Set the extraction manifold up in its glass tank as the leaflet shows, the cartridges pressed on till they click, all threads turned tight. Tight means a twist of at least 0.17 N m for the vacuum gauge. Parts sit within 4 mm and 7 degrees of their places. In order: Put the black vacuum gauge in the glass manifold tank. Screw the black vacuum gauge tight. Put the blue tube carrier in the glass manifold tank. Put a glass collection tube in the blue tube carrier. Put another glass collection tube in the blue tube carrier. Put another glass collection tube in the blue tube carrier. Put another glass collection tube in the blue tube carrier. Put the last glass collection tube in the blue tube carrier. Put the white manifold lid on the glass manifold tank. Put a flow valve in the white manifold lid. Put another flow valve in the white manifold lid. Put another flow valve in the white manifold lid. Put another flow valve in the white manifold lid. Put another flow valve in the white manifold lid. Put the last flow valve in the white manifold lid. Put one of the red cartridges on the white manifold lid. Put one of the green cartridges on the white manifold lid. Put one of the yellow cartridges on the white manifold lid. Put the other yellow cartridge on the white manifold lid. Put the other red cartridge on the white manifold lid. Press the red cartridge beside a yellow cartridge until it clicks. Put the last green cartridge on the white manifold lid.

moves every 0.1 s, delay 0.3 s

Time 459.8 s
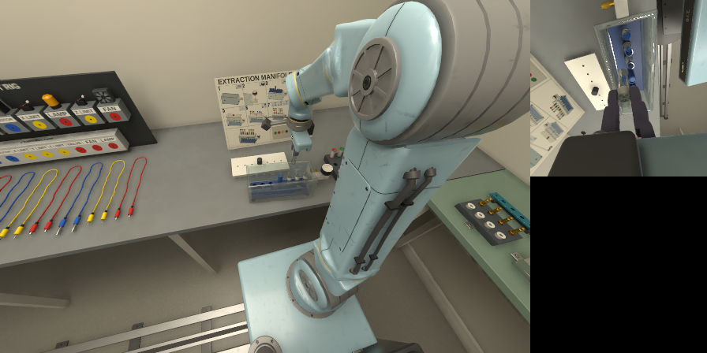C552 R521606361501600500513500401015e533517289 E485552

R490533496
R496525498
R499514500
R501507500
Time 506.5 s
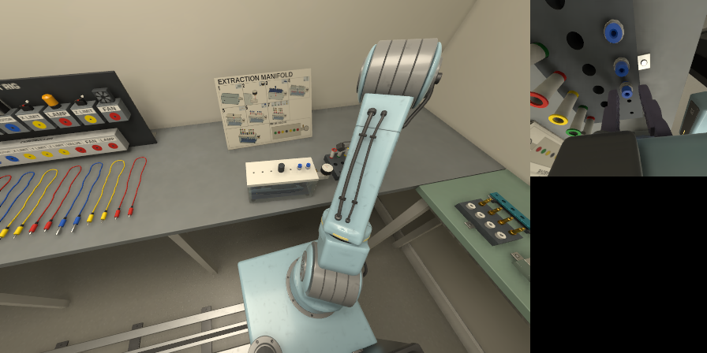C552 R593642378500600499521499402026e555535331 E485552

hold
R500500499
R500500498500500500488
hold
hold
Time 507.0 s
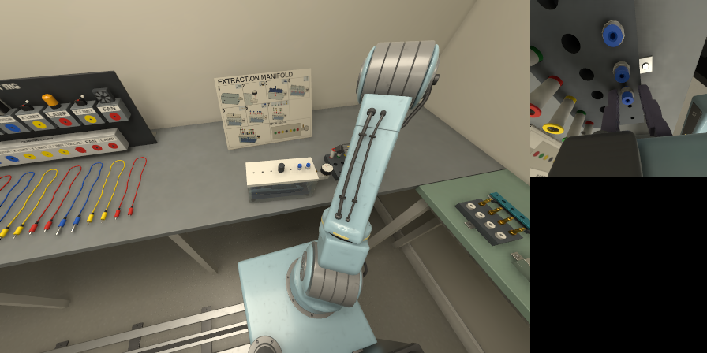C552 R593644378500600499521499402026e555536332 E485552

hold
R500500500500500500494
hold
R500498500
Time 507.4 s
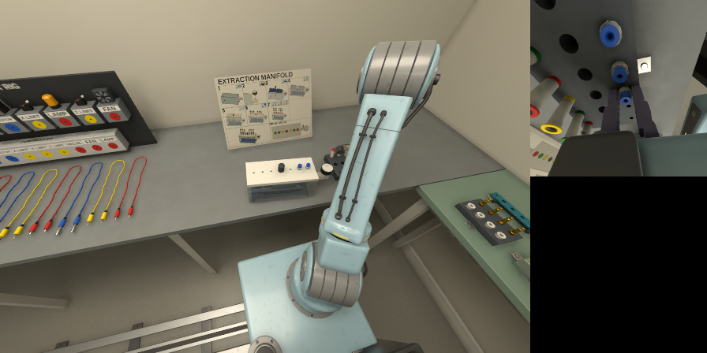C552 R593644377500600499521499402018e555535332 E485552

R500489500
R500478499
R496465498
R490455498
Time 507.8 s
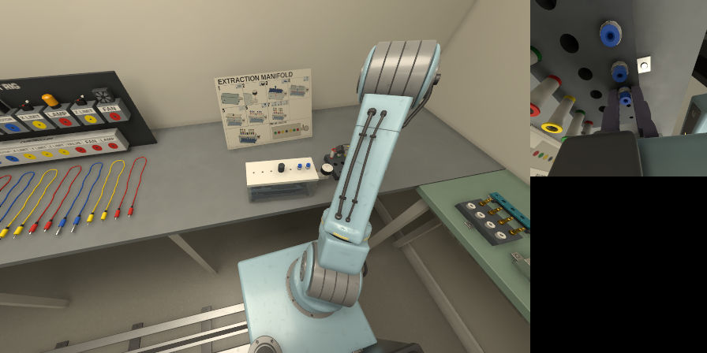C552 R593643377500600499521499402017e555535332 E485552

R479454495
R470459491500501500500
R461467489500502500500
R456476488
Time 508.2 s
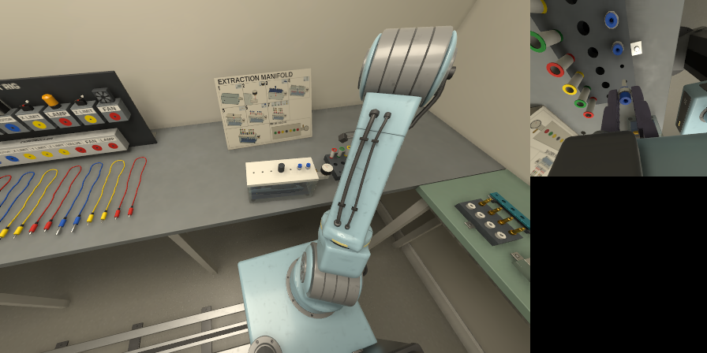C552 R590627377500600500520500402017e551529324 E485552

R452483487500501500500
R449486487500502500500
R449489487
R449491487499502501500
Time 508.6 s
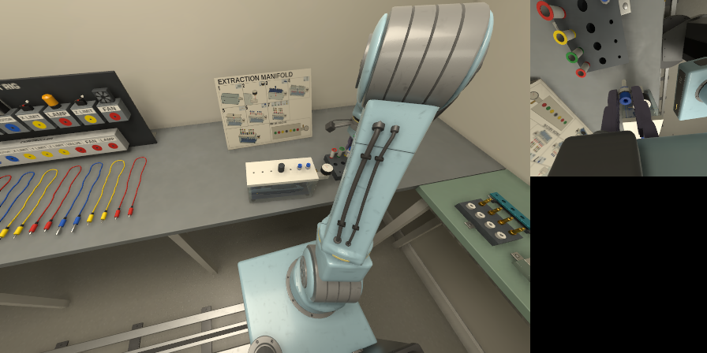C552 R572613372500600500518500402017e542522309 E485552

R448491486500502501500
R448491486500502500500
R449493486500502500500
R452498487
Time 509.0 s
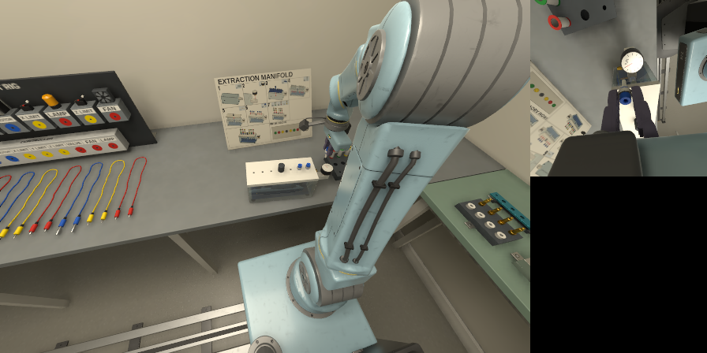C552 R549609366500600500515500401017e537518296 E485552

R461508490500501500500
R473517493
R486518497
R495513498
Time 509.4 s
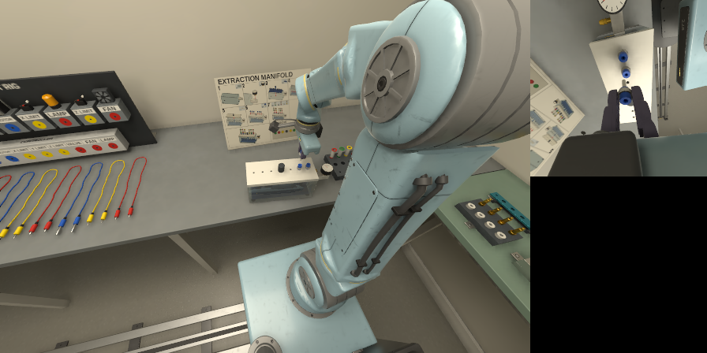C552 R528606360501600500513500401017e536516287 E485552

R500506500
hold
hold
R501502500500501501500
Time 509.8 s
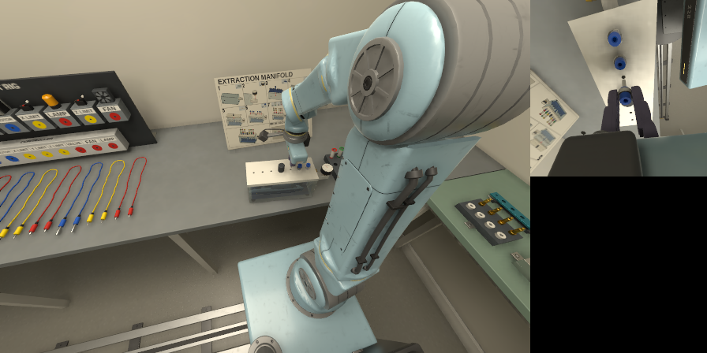C552 R522613358501600500512500401017e533517290 E485552

R500505500
R500506500499500500500
R500507500
R500508500
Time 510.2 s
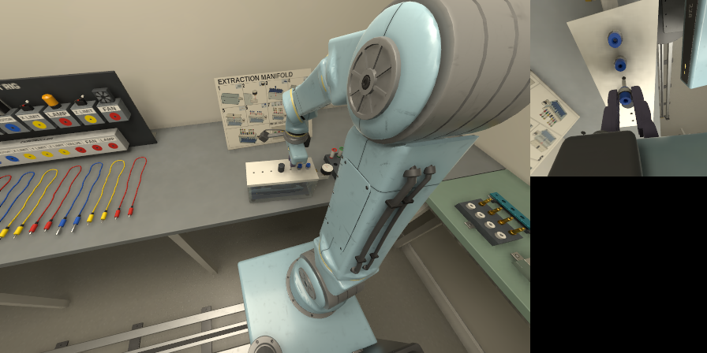C552 R522614358500600500511500401017e533517290 E485552

R500510500
R500511500
R500510500
R500506500
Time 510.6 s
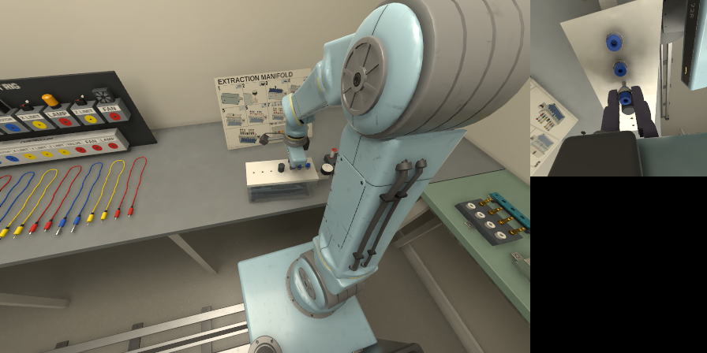C552 R522617358500600499512499401017e532517292 E485552

R500504500
hold
hold
hold
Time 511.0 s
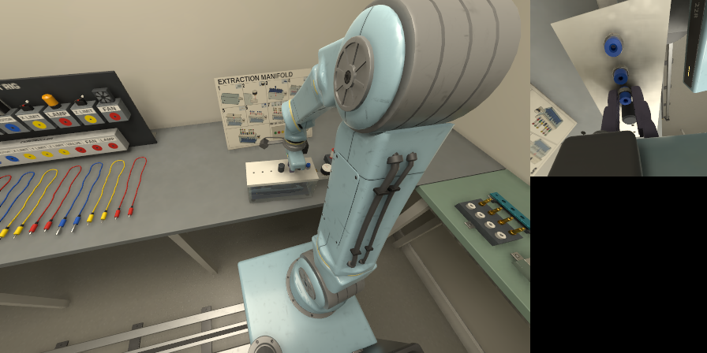C552 R522621358500600499512499401017e532518295 E485552

R500500500500500500510
R500500500500500500509
hold
hold
R500495500
